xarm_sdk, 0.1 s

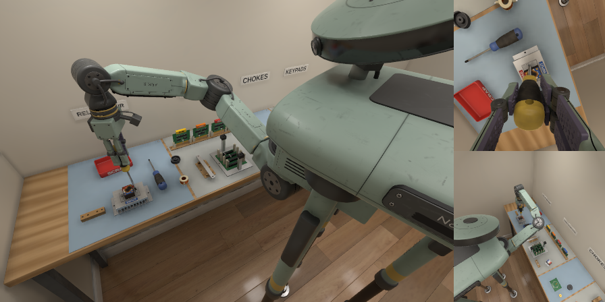R 629 290 206, 0 -1 -100, -78 63 -1, 31. Base. Camera 66 419 637, 53 -56 -64, -71 -70 3
arm.set_servo_cartesian([628.7, 289.9, 206.0, -179.6, -0.1, -129.1])
arm.set_gripper_position(216)
base.move(0.0, 0.0, 0.0)

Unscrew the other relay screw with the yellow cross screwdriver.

arm.set_servo_cartesian([628.7, 289.9, 212.0, -179.7, 0.0, -129.4])
arm.set_gripper_position(0)
base.move(-0.1, 0.0, 0.0)
